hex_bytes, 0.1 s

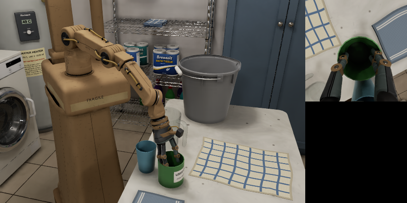R 62 612 784, 30 91 -27, -67 0 -74, 50, tips 0 -25 131, 10 41 129, -10 38 130. Camera 693, 0 44 90, 100 1 0

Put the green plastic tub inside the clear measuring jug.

8008008008008008001098008138058008008008008307F1
